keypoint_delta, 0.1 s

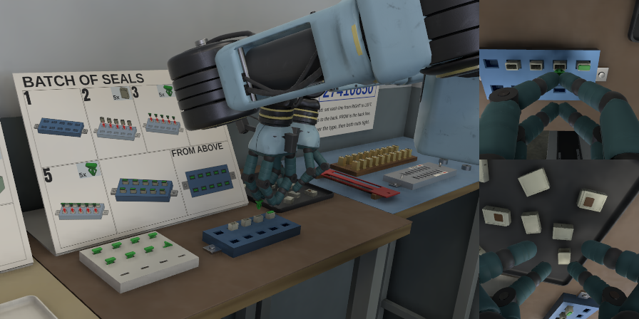R 143 356 1088, -9 98 -19, 90 0 -43, 37, tips 19 -26 111, 19 27 111, -19 17 131, -19 -17 131. L 76 319 896, -1 100 0, 73 1 68, 0, tips 19 7 131, 19 -7 131, -19 -6 130, -19 6 130. Base. Camera 394, 2 27 96, 100 -8 0

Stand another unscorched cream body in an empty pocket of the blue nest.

R505503496504500498495500501t500500500i500499499m500500500r500500500 L501508499t500484492i500523487m500520488r500480488 B500500500
